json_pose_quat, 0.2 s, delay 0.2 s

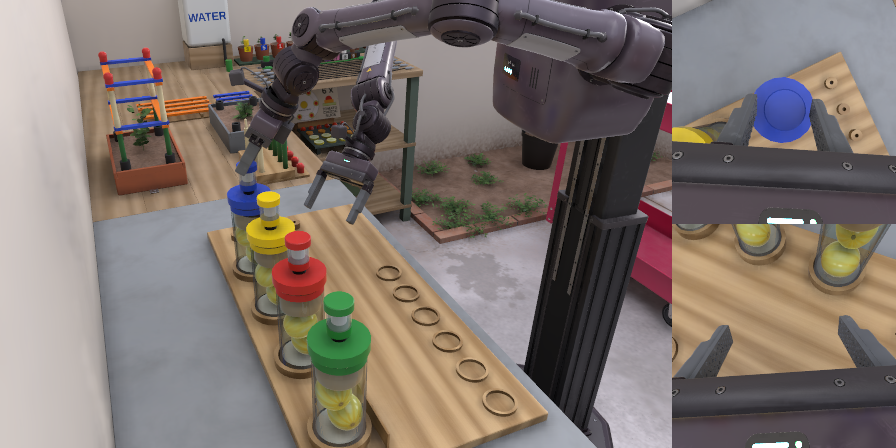R 478 -116 133, 57 42 -71, 59 -81 0, 104. L 646 -108 268, 46 -21 -87, -41 -91 0, 51. Base. Camera 766 952 727, -24 -84 -49, -96 27 -1
{"right": {"position": [0.478, -0.116, 0.133], "rotation": [0.119, -0.879, -0.284, -0.365], "gripper": 0.104}, "left": {"position": [0.646, -0.108, 0.268], "rotation": [0.055, 0.945, -0.201, 0.253], "gripper": 0.051}, "base": [0.000, 0.000, 0.000]}

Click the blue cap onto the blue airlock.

{"left": {"position": [0.622, -0.093, 0.285], "rotation": [0.056, 0.945, -0.201, 0.254]}}
